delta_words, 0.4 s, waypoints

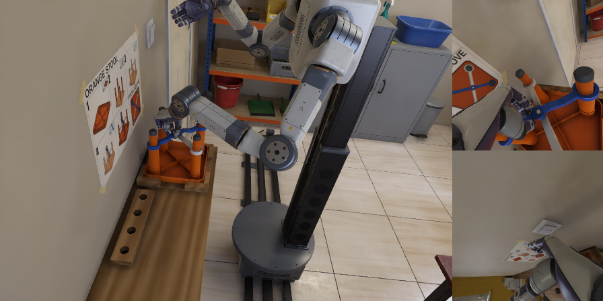R -97 295 1146, -3 -14 -99, -90 43 -3, 96, tips 15 -12 123, 21 106 124, 4 106 125, -13 107 122, -28 104 102. L -126 669 918, 3 100 3, 70 0 -71, 8, tips 15 -32 124, 25 -54 125, 4 -56 124, -10 -43 56, -22 -42 51. Base. Camera 839, 6 62 78, 99 -10 0

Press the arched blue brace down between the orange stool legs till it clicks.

R right 1 L right 1 up 1 ccw 1 open 13t501507500i501490500m499492500r500500501l501500500
